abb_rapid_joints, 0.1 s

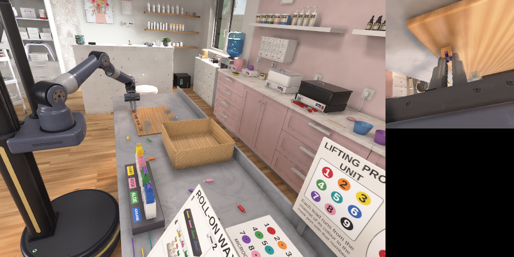R joints -49 77 43 -26 92 -36, 474 329 33, 2 -64 -77, 100 3 0, 11. Torso joints 581. Base. Camera 350 -1112 645, 34 81 -47, 93 -36 7
MoveAbsJ [-49.0,76.7,43.2,-25.8,91.5,-35.9], vmax, fine, tool0;
g_MoveTo 10.6;
Set_torso [580.7];
Set_base [0.0,0.0,0.0];

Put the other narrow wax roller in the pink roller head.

MoveAbsJ [-49.0,75.7,43.9,-25.7,91.9,-36.1], vmax, fine, tool0;
g_MoveTo 0.0;
Set_base [-0.1,-0.2,0.0];
